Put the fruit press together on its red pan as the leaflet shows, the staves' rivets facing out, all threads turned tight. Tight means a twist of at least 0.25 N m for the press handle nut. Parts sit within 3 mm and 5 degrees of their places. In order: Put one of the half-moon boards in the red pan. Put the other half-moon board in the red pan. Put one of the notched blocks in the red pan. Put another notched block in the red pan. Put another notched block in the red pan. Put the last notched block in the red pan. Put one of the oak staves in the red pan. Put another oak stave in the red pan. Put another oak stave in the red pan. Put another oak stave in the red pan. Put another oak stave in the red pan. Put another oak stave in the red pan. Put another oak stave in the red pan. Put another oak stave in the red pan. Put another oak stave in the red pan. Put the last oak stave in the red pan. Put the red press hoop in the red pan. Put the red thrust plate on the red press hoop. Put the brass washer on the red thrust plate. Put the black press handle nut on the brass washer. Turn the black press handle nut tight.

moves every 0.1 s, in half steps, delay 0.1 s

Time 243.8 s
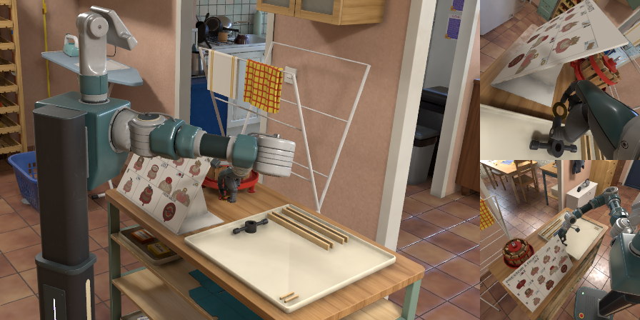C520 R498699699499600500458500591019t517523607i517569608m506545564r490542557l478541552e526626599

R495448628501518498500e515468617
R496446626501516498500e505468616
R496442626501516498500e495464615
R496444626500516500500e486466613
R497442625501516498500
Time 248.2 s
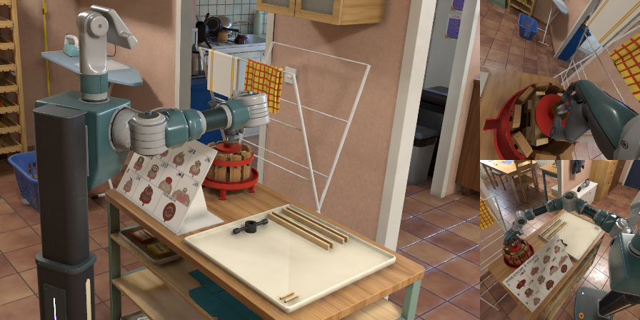C520 R497680780493600501487499599019t517523607i518569608m506545564r490542557l478541552e513618674

R497494497t500499500i500501500
R497490497
R496476499t500497500i500502500
R496462499t499496500i499505500m500499502r500500502l500500502
R496448499t498491504i498510502m500499505r500498503
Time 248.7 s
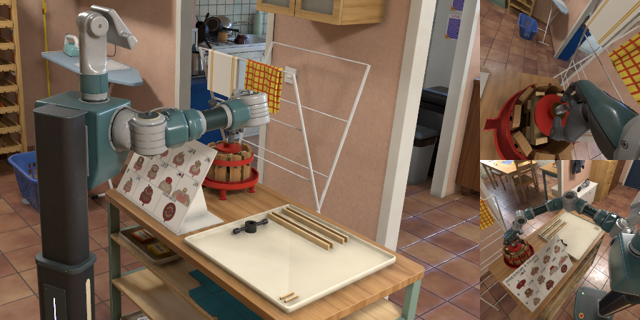C520 R497678780493600500487499599021t517521607i517570608m506545564r490542557l478541552e513617674

R497444500t498488511i498511509m500499507r501497504l501498505
R498450499t499492508m500500506r500498504l501499504
R497464497t499496504i500505506m500500505r500499503l500500503
R497482497t500499501r500500502l500500502
Rt500499501r500500502
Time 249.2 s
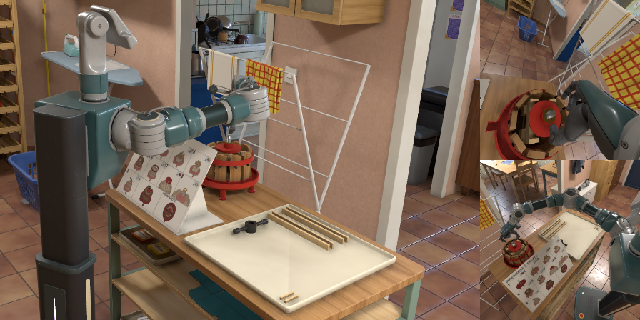C520 R497666780494600501487499599039t515509616i515584617m506544572r490540563l478540557e513613673

Rr500500502
Rl501500501
R496498499
Rt500498502i500503503m500500505e496496505
Rt502492505i503510506m499502521r500501501
Rt501486506i505514506m499523542
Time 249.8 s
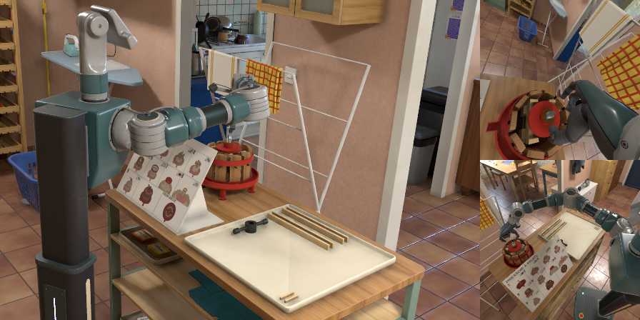C520 R497665780494600501487499599042t515508618i515586619m506543575r490540565l479539559e513612673

Rt499484504i507515503m500555544
Rt500489501i506507501m501553527
Rt500494499i503504499m501537507
Rm501516499
hold
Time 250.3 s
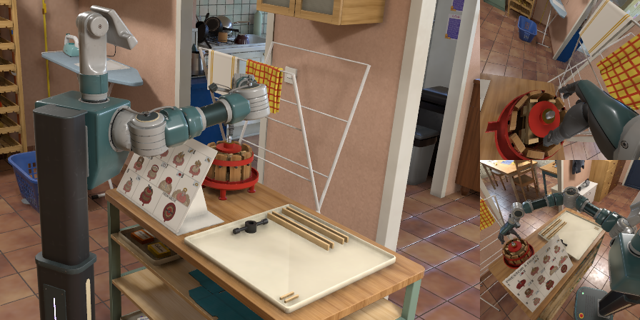C520 R497665780494600501487499599096t516489623i523602625m506599626r490540566l479539559e513611674

hold
Rm500501500
hold
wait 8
R500490484t499504501i501502499m500498500
R506484463t499512502i501496500m500493500
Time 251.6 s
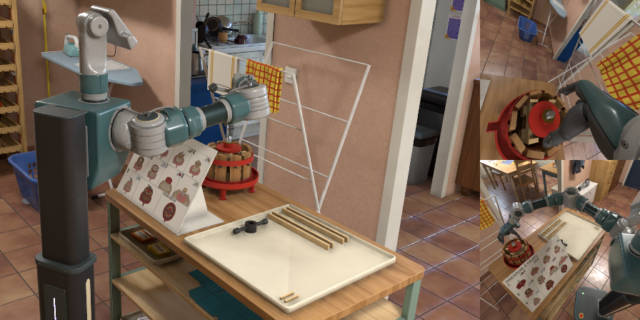C520 R497665780494600500487499599096t516488623i523601626m506606625r490540566l479539559e513611674

R515498428501494498500t499517501i501491499m500488500
R521520399500488500500t500514500m500488500
R527536380498482499500t500509500i500496498m500488500e551520396
R530542375498478499500i500498499m500495500e545524388
R527550375500474497500i500494500m500495500e536534391
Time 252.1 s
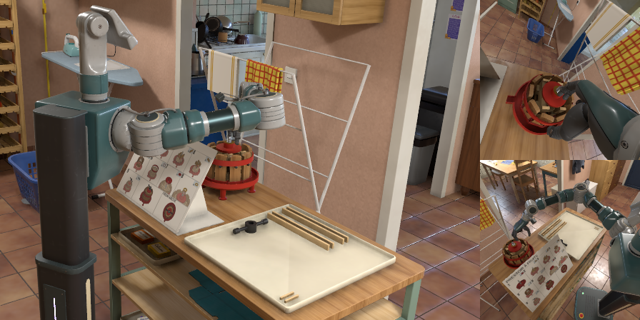C520 R504669757495600500478498597068t515507624i524591625m506590625r490540566l479539559e523613655

R527560375500474497500t500501500i500499500m500499500e527538396
R526564379498472499500t500506500i500499500m500498500r500500499l500500499
R526570382498472499500t500501500i500498500m500498500r500499500l500499500
R525574386500472497500t500502500i500496500r500500499
R525580389500474497500t500497500i500498500r500500501l500500501
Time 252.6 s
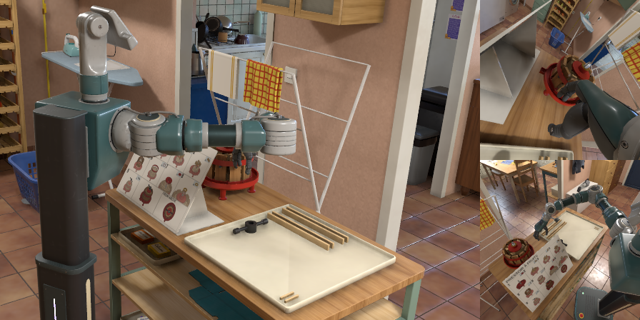C520 R512685725497600500455499589061t515511625i524587625m506586625r490540566l479539559e530622627

R522580392500476497500
R523580395500478497500
R521572406498482499500
R516560421500486500500
R510542443500492500500
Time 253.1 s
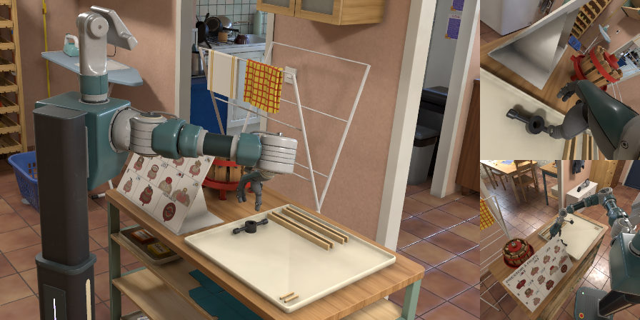C520 R518706698499600500438500579062t515508625i524585625m506586625r490540566l479539560e528627607

R506526460
R500512479498498499500
hold
hold
hold
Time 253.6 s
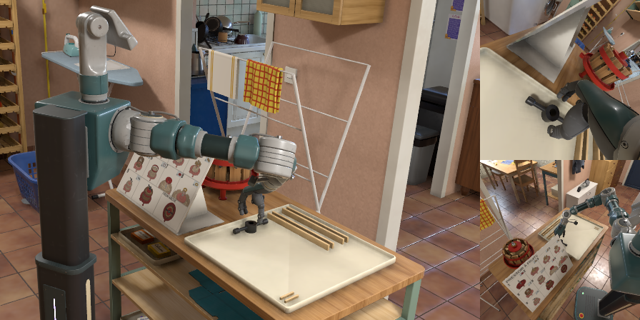C520 R520711691499600500436500577062t515508625i524585625m506586625r490540566l479539560e527628602

R497506500501500498500t500504500i500494500m500495500
R497516500
R496528499t500504500i500495500m500495500
R496534499t500504500i500495500m500495500
R497530497t500504500i500495500m500495500
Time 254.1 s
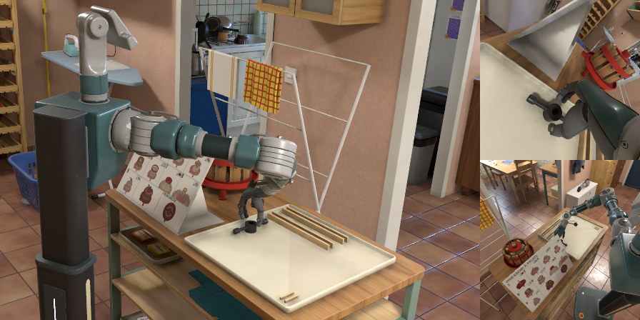C520 R519716691500600500436500577052t515512625i524579625m506580625r490540566l479539560e527628603

R498522499t500504500i500495500m500495500
Rt500504500i500495500m500495500
R497502500t500504500i500495500m500495500
Rt500505500i500495500m500495500
Rt500505500i500495500m500498500
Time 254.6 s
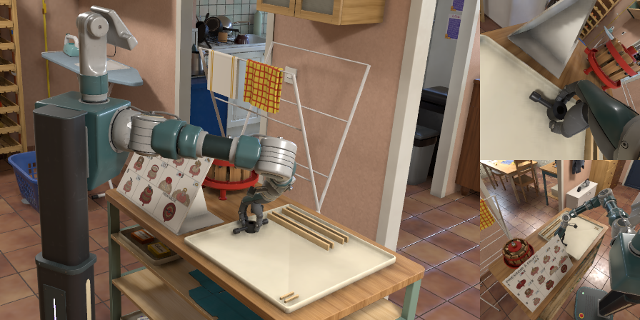C520 R519720691500600500436500577038t515518625i524572625m506573625r490540566l479539560e527630605

Rt500505500i500495500m500501500
Rt500506499i499497499m500497499r500500499l500500499
Rt502520495i498491498m500490497r500500497l500500498
Rt503531489i498485495m500484494l501500497
Rt504534488i498483495m499483494r500500497
Rt503534487i498481494m499482493r500500497l501501497
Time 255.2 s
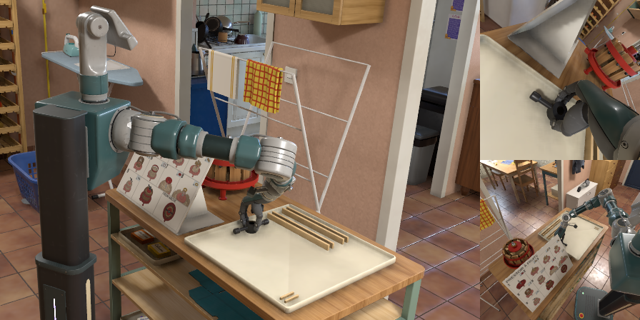C520 R520720691500600500436500577031t515523624i524569625m506570625r490540564l479539558e527630605

Rr500500497
Rr500500497l500500498
R497494500r500500497l500500498
R497482500
R496466502r500501497l500501498
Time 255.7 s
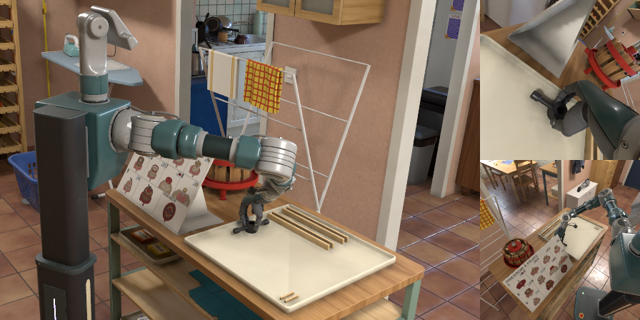C520 R520720691500600500436500577030t515524624i525568625m506570625r490540560l479540554e527630605

R493442515500504500500
R488424532500506500500
R480416565500512500500r499501499l500501499e507486525
R474418594500516500500e515484556
R471422613500520500500
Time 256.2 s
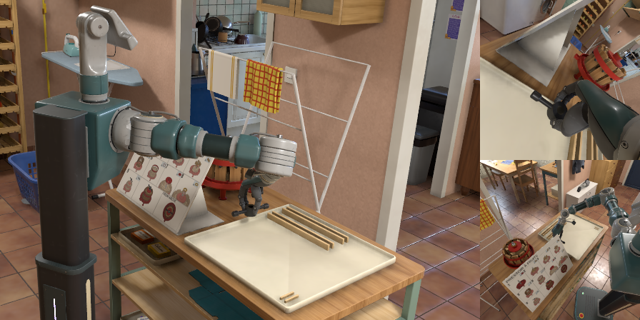C520 R518705698500600500440500580030t515524624i525568625m506570625r490541557l478541552e527627605

R470428617500522500500r500502499l500500499
R468430616500524500500
R467432614501524498500
R467430617501526498500e493468603
R467432617501526498500e486462602
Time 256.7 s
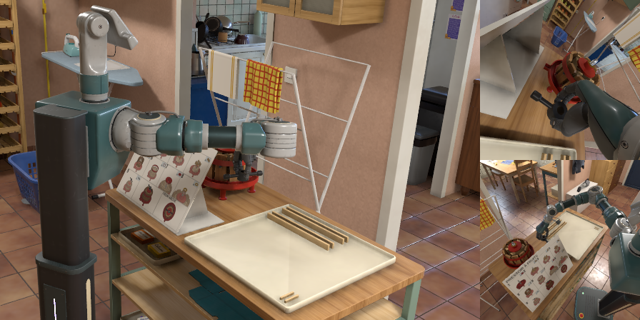C520 R510687729500600500457500590030t515524624i525568625m506570625r490543556l478541551e530623628

R468430618503526500500e477462605
R468432616502524501500e469466606
R468432616502522501500e460466603
R468436613501520498500
R472442603501516498500
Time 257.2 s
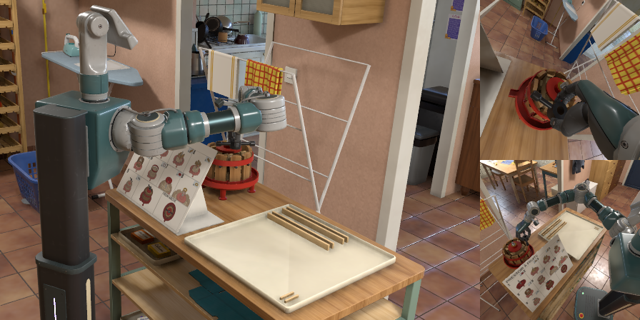C520 R502670760499600500477500597030t515524624i525568625m506570625r490543556l478541551e523613656

R475456584501512498500
R484484555
R490508526501504498500
R496512507
R497502500
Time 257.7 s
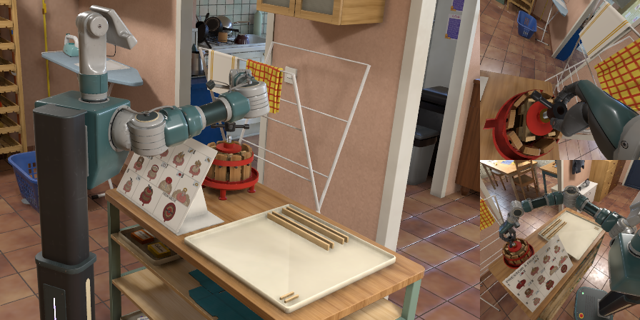C520 R497663780499600500487500599030t515524624i525568625m506570625r490543556l478541551e513610674

hold
hold
R497498497
R497502497
R495504496
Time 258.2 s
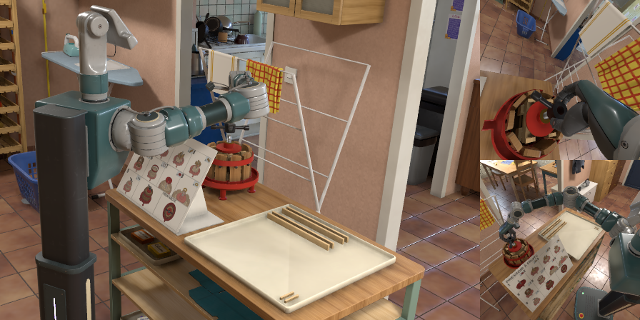C520 R498663780500600500487499599030t515524624i525568625m506570625r490543556l478541551e512610674

R495506496
R495506496
R495508496
R495508496
R495508496
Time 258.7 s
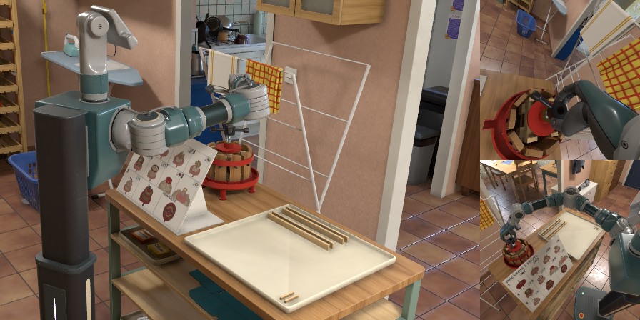C520 R497666780500600501487499599030t515524624i525568625m506570625r490543556l478541551e513611674

R495508496
R496508499e497504503
R496508499e497504503
R497508497e499506502
R497508497e499506502
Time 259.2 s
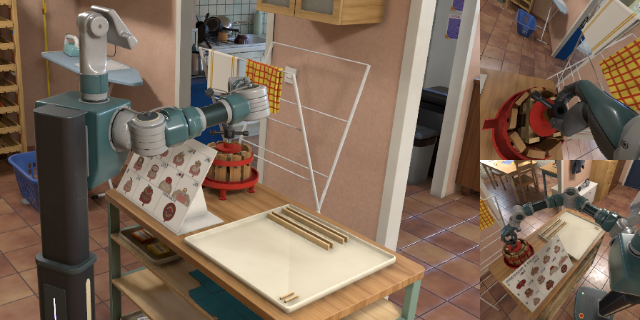C520 R497669780500600501487499599030t515524624i525568625m506570625r490543556l478541551e513612674

R497508497e498506506
R495510496
R495510496
R497496497500500500500
R497496497
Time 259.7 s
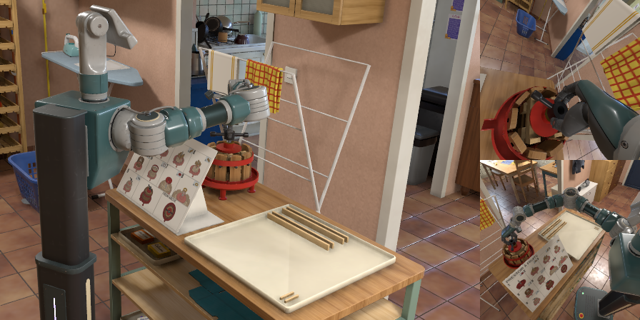C520 R497670780500600501487499599030t515524624i525568625m506571625r490543556l478541551e513613674

hold
hold
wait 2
R497498497500512500500
R497498497500524500500
R497498497500540500500t503533488i496481494m500481493
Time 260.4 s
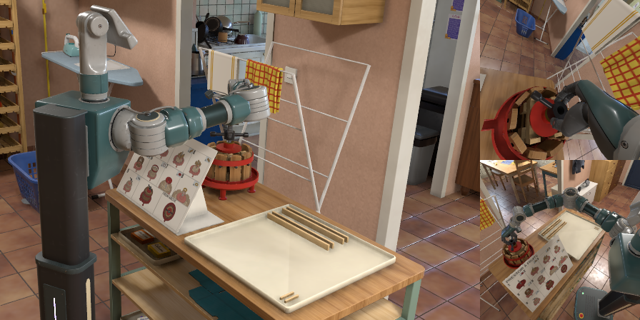C520 R497670780499600501490499600030t515524624i525568625m506571625r490543556l478541551e513612674

R497498497500552500500
R498498496498558499500e479468518
R498498496498562499500
R498498496498564499500
R497498495500562500500e467482532
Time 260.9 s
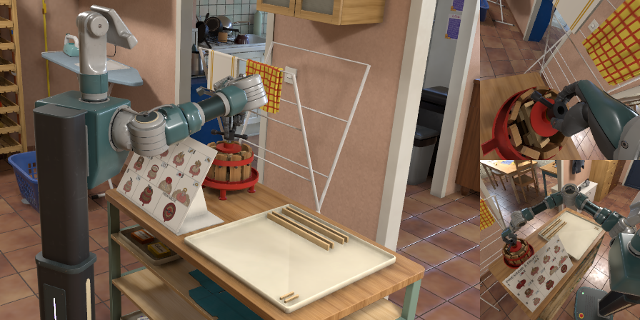C520 R497670780500600501534500594030t515524624i524568625m506571625r490543556l478541551e509605676

R498498493500554500500
R498498493498542499500
R498498493498526499500
hold
hold
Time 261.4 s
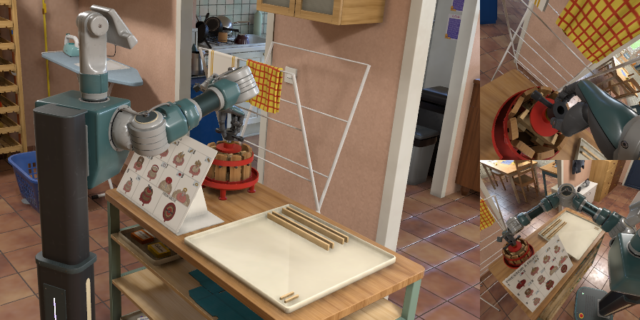C520 R497670780500600501569499572030t515524624i524568625m506571625r490543556l478541551e503602682

hold
Rt501517496i498490497m500490497
R497496495t499500500i500499500m500499500
R497494495t500499500i500501500m500501500
R497490495t499499500i500501500m500501500
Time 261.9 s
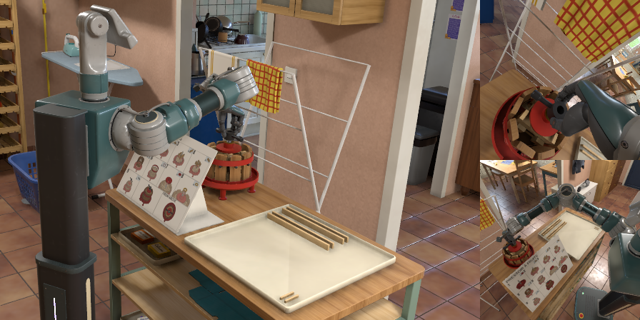C520 R497670780500600501570499571032t516524624i524570626m506572626r490543556l478541551e503602682

R498480496t500498500i499501500m500501500
R498474499t500497499i499501499m500501499
R498472506503500497500t500492500i499506499m500508499r500498504l500499503
R498476514505500494500t500488500i499513499m500512499r500499504
R502482523509500489500t500489500r500498507l501498506
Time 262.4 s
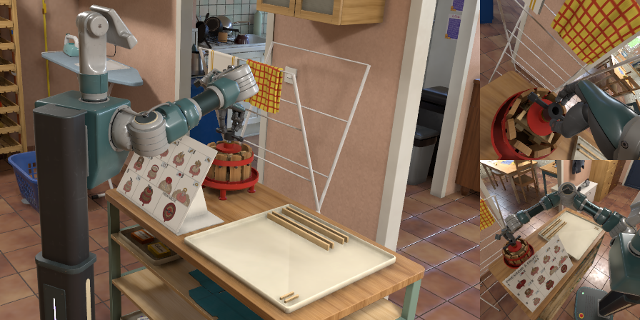C520 R498666780501600501570499571041t515519624i524574625m506576625r490542557l478541551e502600682

R502488528512500486500t500493500i500506500m500504500e483496514
R500492524512500489500r500500503l500500503
R498494517509500492500r500500502l500500502
R499498507r500500502
hold
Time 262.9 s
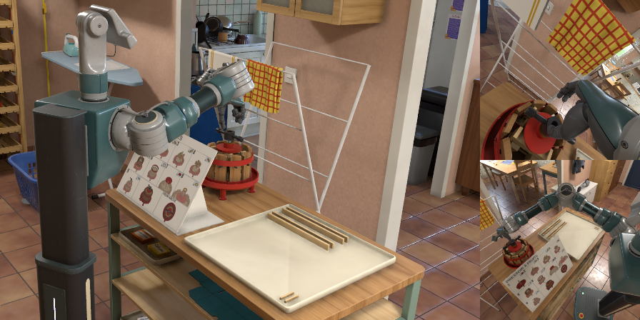C520 R498663787509599510570486570062t515508624i524586625m506585625r490541564l478539558e499599685

Rr500500501l501500501
hold
hold
Rt515509501i501510499m500504501r500500502
Rt543532494i501526494m500519501r500498515l500498505
Rt553555478i502544483m499543495r496523547l497507529
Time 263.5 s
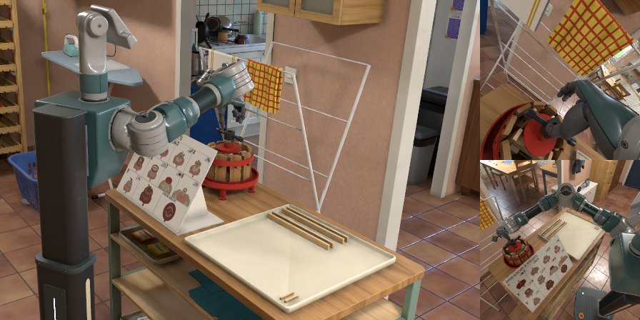C520 R499663787510599511570486570062t525513625i524592625m506588626r490540567l479539560e499599685

Rt535570460i502544476m498552485r493574547l487541544
Rt499566456i501525483m498540482r493603511l480578522
Rt486542470i500510491m499519487l484573495
Rt487518487i500505494m500509492r500525487l493533489
Rt497501500i497494506m500498501r500502498l497508493
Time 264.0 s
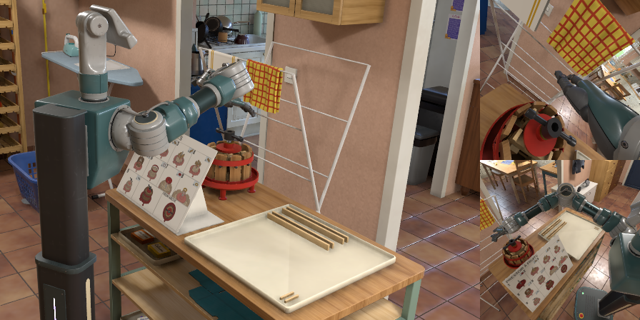C520 R499663787510599511570486570028t562600575i526639601m504647609r483640603l460615593e499599685

Rt496487510i491464524m499457518r501474515l499494504
Rt489473513i491430528m500410503r504432511l507463512
Rt477461508i495424515m502408464r506409476l517430494
Rt467456495i500445501m503445453r506434450l517435467
Rt476469495i501476497m502485470r503474457l505464459
